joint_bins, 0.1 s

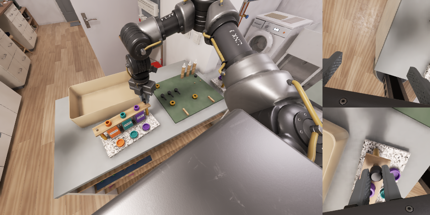R joints 110 27 -112 114 -71 11 53, 481 -191 155, 0 0 -100, -84 -54 0, 20. L joints 132 39 -131 101 -72 28 144, 523 357 268, 0 0 -100, 0 -100 0, 110. Torso joints 797. Base. Head -34 53. Camera 112 -41 605, 50 -34 -80, -56 -83 0

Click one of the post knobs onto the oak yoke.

127 128 128 128 128 127 128 0 128 128 128 128 128 128 128 255 128 128 128 128 128 128
